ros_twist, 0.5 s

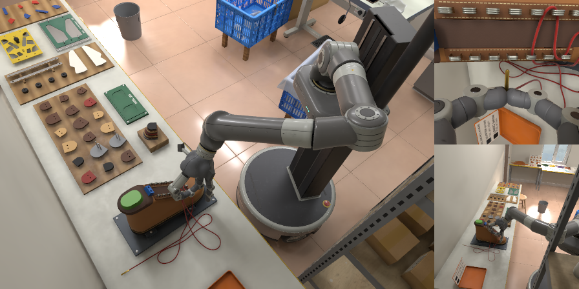R 675 325 178, 48 37 -80, -74 -32 -59, 0, tips 0 -11 159, 30 113 167, 0 8 161, -30 105 171. Base. Camera 701 771 1128, -16 -55 -82, -98 21 5

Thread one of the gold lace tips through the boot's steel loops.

twist: {linear: {x: 0.047, y: -0.074, z: -0.037}, angular: {x: -0.02, y: -0.01, z: 0.02}}
gripper: {position: 0.000}
thumb: {thumb_x: 0.000, thumb_y: 0.000, thumb_z: 0.000}
index: {index_x: 0.000, index_y: 0.000, index_z: 0.000}
middle: {middle_x: 0.000, middle_y: 0.000, middle_z: 0.000}
ring: {ring_x: 0.000, ring_y: 0.000, ring_z: 0.000}
cmd_vel: {linear: {x: 0.000, y: 0.000}, angular: {z: 0.000}}
